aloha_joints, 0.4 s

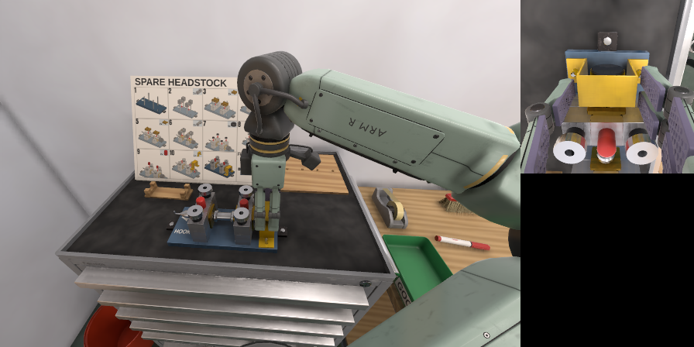R joints 72 115 -55 124 -49 101 154, 527 10 1038, 0 0 -100, -100 -1 0, 63. Torso joints 605. Base. Camera 243 6 1348, 79 5 -61, 7 -100 0
[1.251, 2.002, -0.962, 2.171, -0.864, 1.766, 2.691, 0.53, 0.605, 0.000, 0.000, 0.000]

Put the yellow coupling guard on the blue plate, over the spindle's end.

[1.239, 2.036, -0.904, 2.030, -0.829, 1.873, 2.633, 0.53, 0.605, 0.000, 0.000, 0.000]
